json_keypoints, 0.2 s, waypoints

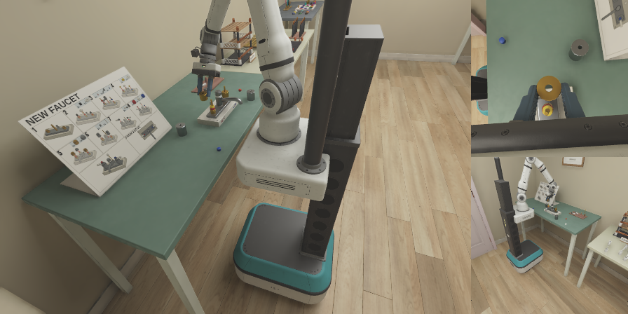R 406 -97 1016, 4 49 -87, 100 -5 2, 33. Base. Camera -87 745 1457, 31 -70 -64, -93 -35 -8
{"arm": {"points": [401.7, -156.0, 1120.2, 379.9, -95.8, 1015.3, 432.9, -98.4, 1016.2]}, "base": [0.0, 0.0, 0.000]}

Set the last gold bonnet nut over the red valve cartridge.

{"arm": {"points": [400.4, -200.5, 1101.9, 372.8, -138.2, 1000.3, 419.5, -134.3, 1000.9]}, "base": [0.4, 0.0, 0.000]}
